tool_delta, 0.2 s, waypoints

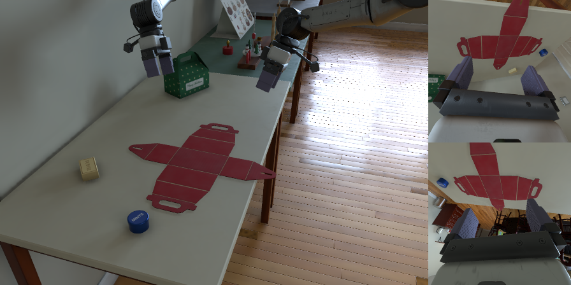R -165 430 1078, 21 91 -36, 29 29 91, 94. L 147 430 977, -37 91 -18, -29 -30 -91, 94. Base. Camera 1452, 0 54 84, 100 0 0

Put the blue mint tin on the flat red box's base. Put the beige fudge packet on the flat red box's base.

R502500499500499499500 L498500500500500500500 B546507491
